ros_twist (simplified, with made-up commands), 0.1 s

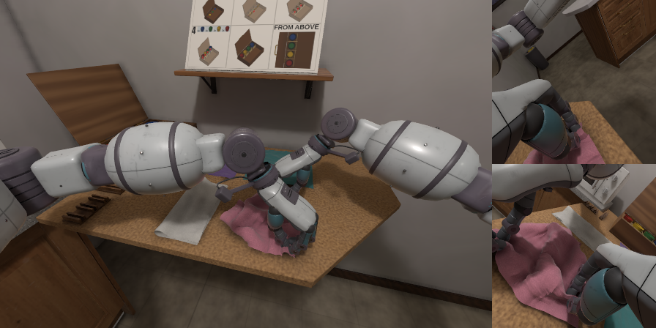R 734 -32 922, 2 0 -100, -15 99 0, 0, tips 22 52 151, 30 69 154, 6 67 152. L 556 -32 923, 3 -1 -100, 20 98 0, 0, tips 21 -53 151, 30 -68 154, 6 -65 153. Base. Head 10 32. Camera 248 15 1326, 84 14 -52, 17 -99 0

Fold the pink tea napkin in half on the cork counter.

right_twist: {linear: {x: 0.008, y: -0.010, z: 0.061}, angular: {x: 0.00, y: 0.01, z: -0.16}}
right_gripper: {position: 0.000}
right_thumb: {thumb_x: 0.002, thumb_y: 0.012, thumb_z: -0.003}
right_index: {index_x: 0.000, index_y: 0.000, index_z: 0.000}
right_middle: {middle_x: 0.000, middle_y: 0.000, middle_z: 0.000}
left_twist: {linear: {x: 0.000, y: 0.005, z: 0.060}, angular: {x: 0.03, y: 0.05, z: 0.17}}
left_gripper: {position: 0.000}
left_thumb: {thumb_x: 0.000, thumb_y: 0.000, thumb_z: 0.000}
left_index: {index_x: 0.000, index_y: 0.000, index_z: 0.000}
left_middle: {middle_x: 0.000, middle_y: 0.000, middle_z: 0.000}
cmd_vel: {linear: {x: 0.000, y: 0.000}, angular: {z: 0.00}}
head: {pan: 0.00, tilt: 0.00}
